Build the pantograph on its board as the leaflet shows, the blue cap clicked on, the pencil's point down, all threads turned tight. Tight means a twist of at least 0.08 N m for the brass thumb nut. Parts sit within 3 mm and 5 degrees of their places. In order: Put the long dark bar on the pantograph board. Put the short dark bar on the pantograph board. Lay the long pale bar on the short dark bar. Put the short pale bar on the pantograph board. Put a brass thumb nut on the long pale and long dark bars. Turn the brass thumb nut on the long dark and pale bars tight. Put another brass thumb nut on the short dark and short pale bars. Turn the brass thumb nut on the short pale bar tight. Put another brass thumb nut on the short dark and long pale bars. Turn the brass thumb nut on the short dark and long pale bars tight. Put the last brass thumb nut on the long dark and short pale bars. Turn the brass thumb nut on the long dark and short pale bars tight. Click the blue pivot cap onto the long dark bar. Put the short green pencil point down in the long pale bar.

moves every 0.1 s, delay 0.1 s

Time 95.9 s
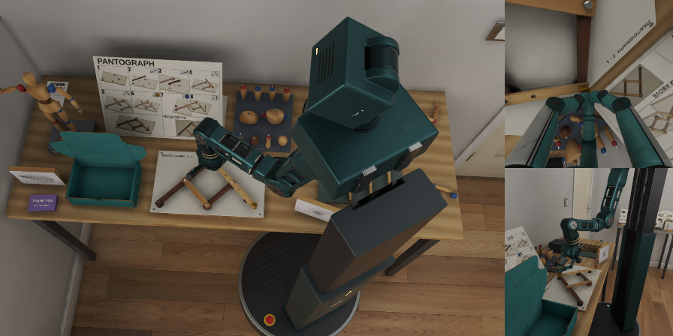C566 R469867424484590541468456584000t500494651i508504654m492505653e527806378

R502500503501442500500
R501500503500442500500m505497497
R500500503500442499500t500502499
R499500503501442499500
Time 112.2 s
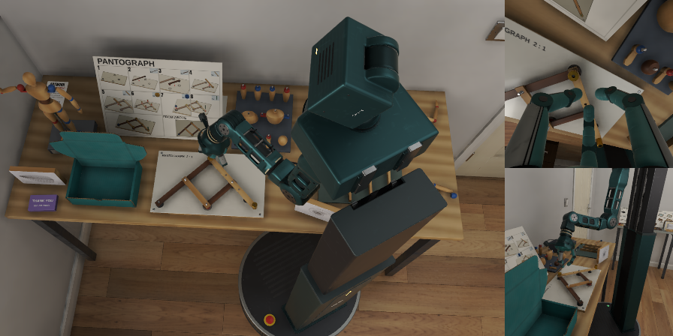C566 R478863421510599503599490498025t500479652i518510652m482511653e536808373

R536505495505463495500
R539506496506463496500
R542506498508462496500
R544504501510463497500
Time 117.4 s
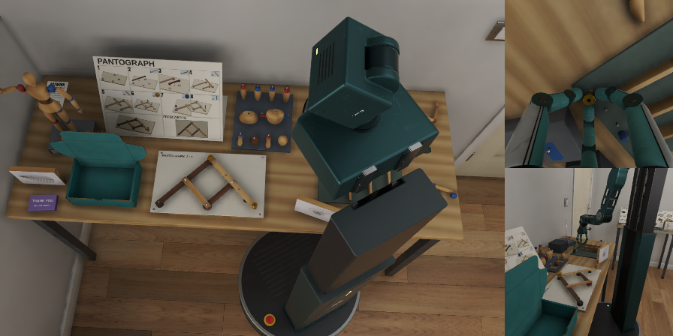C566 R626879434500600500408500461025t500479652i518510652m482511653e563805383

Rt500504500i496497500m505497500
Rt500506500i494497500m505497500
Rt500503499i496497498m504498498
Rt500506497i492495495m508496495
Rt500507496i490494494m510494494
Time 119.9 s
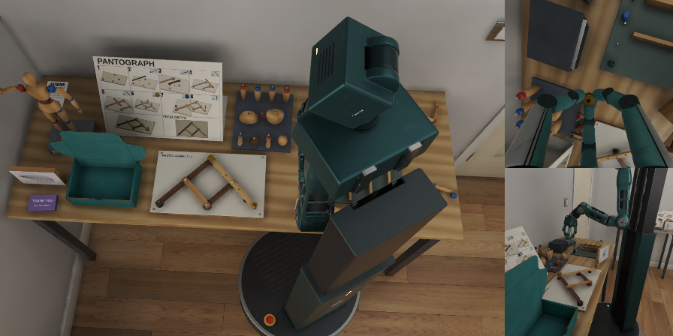C566 R550848441508599514474516405015t500484653i514508653m486508653e545808352

R431500482494474500500
R434502475493473500500
R436504471493472500500
R439507465492472501500
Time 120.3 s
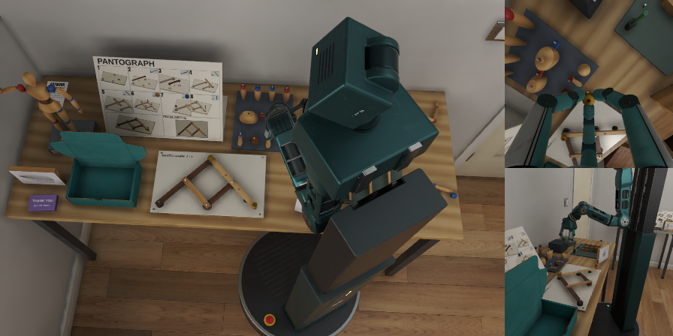C566 R523848433506599509511508401015t500484653i514508653m486508653e550808353

R442509462492472501500
R445511457492472501500
R447513455493472501500
R450515452494472501500
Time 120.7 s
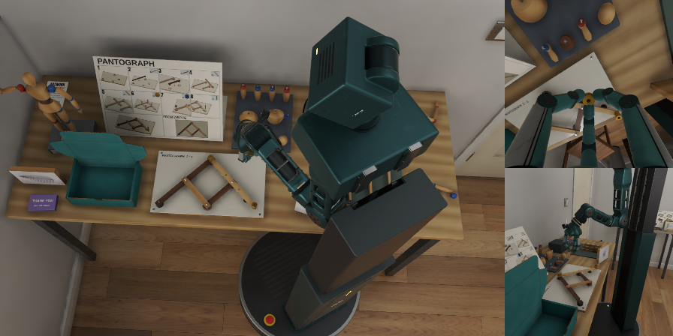C566 R500852416504600501548498412015t500484653i514508653m486508653e554808357

R453517451495472501500
R457518451497473501500
R460519454498475502500
R464518460499478502500
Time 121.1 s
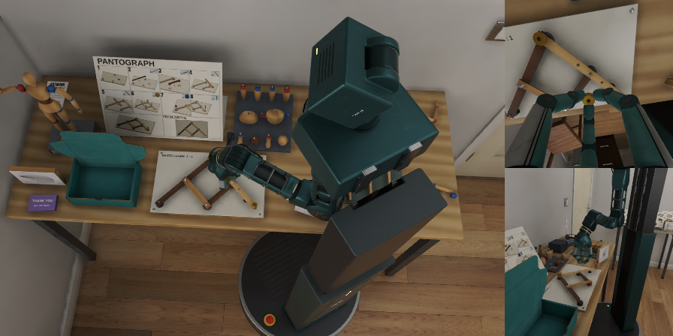C566 R482858397505600498577495437015t500484653i514508653m486508653e554808361

R467517467500481503500
R471515476501486504500
R475514485501491504500
R483513493500495503500
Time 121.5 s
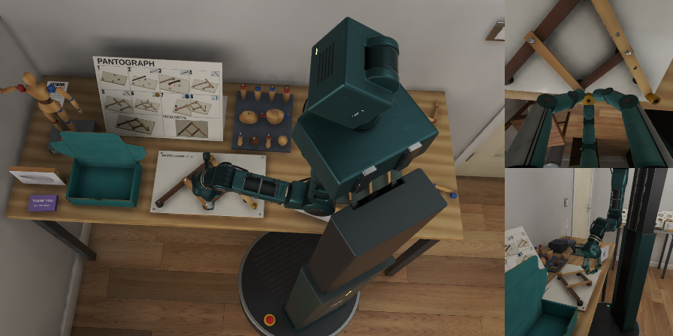C566 R470865385502600500590498457015t500484653i514508653m486508653e550809365

R492511498
R497507500
R499502500i491496496m509494495
hold
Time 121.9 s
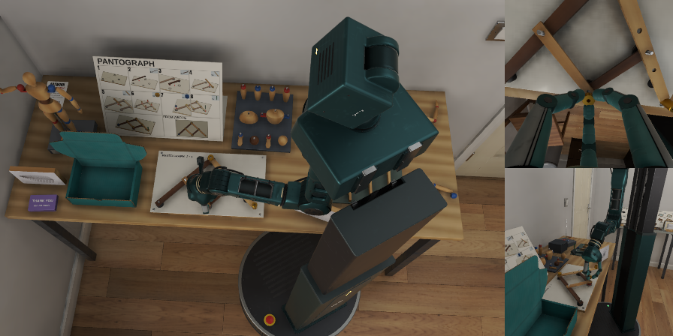C566 R466869384500600500591500459015t500484653i514508653m486508653e547809365

hold
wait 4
R500501501
R500503501
R500504501
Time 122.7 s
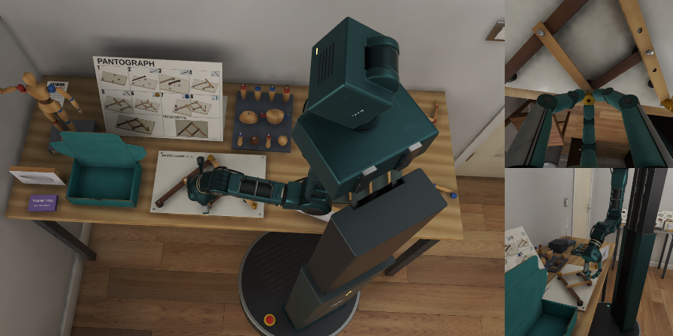C566 R466869384500600500591500459015t500484653i514508653m486508652e547809365

R500504500
R500504500
R500504500
R500504500
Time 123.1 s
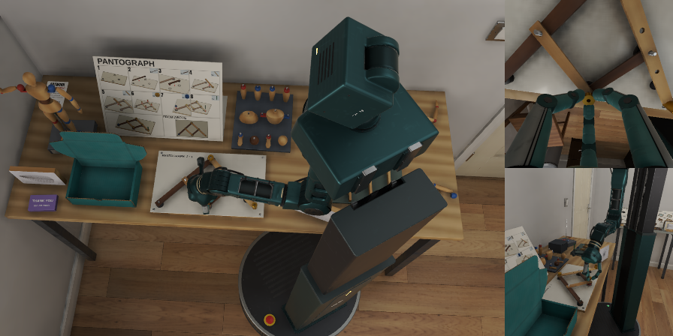C566 R466870384500600500591500459015t500484653i514508653m486508652e547809365

R500504500
hold
hold
R500501500500511500500
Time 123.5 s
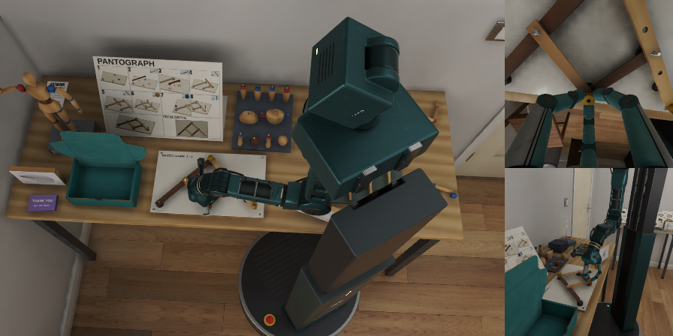C566 R466872384500600500591500459015t500484652i514508653m486508652e547809365

R500501500500524500500
R500501499500537500500
R500501499500545500500
R500501500500550500500
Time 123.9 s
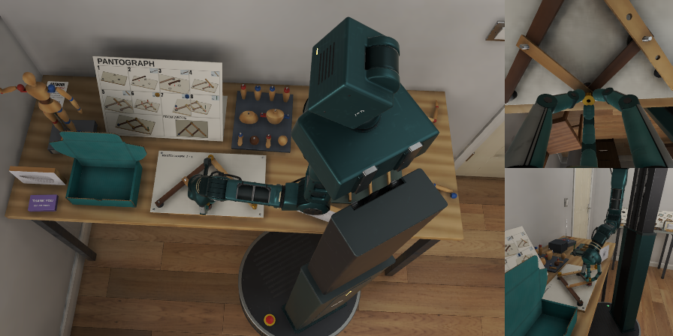C566 R466872384500600500576500435015t500484652i514508653m486508652e545809366

R500501500500551500500
R500501499500551499500
R500501499500551499500
R499501500499550499500
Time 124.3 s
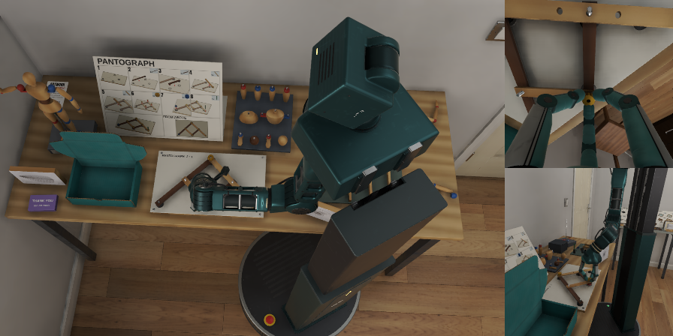C566 R466872384499600500515500401015t500484652i514508653m486508652e535808366

R499501500499547499500
R500501500500531499500
hold
hold
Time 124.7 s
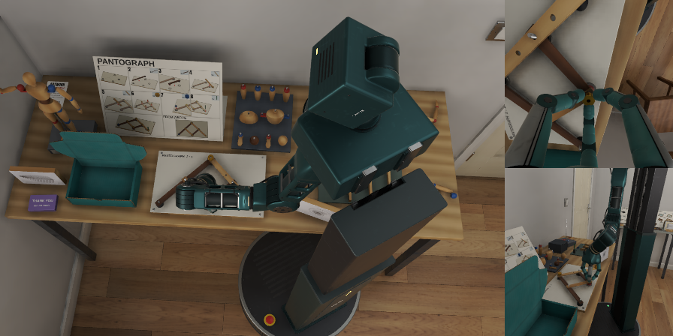C566 R466872384500600500455500411015t500484652i514508653m486508652e524806366

hold
R500500500t500503498i496498498m504497498
R500499500499498500500t500499500i499500500m501500500
R500495500499497500500i501500500m499500500
